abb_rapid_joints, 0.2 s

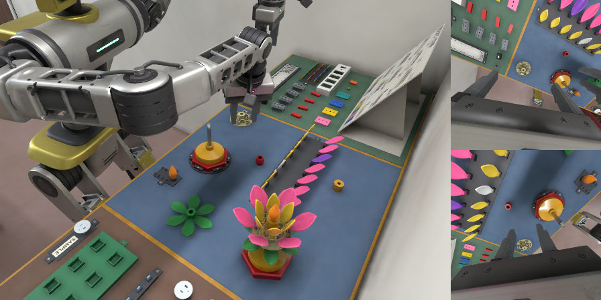R joints 96 -1 -93 78 -76 81 135, 397 112 158, -10 13 -99, -83 -55 1, 43. L joints -23 129 27 110 -56 78 -147, 388 308 260, 0 0 -100, 0 -100 0, 110. Torso joints 393. Base. Camera 607 -522 633, -28 69 -66, 92 39 1
T_ROB_R: MoveAbsJ [95.8,-1.3,-93.4,78.4,-76.4,81.3,135.3], vmax, fine, tool0;
T_ROB_R: g_MoveTo 42.6;
T_ROB_L: MoveAbsJ [-22.6,128.8,27.4,109.6,-56.5,78.2,-147.0], vmax, fine, tool0;
T_ROB_L: g_MoveTo 110.0;
Set_torso [392.7];
Set_base [0.0,0.0,0.0];

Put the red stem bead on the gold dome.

T_ROB_R: MoveAbsJ [91.7,-8.1,-99.4,67.3,-81.6,79.5,131.0], vmax, fine, tool0;
T_ROB_L: MoveAbsJ [-22.6,128.7,27.3,109.6,-56.5,78.2,-147.0], vmax, fine, tool0;
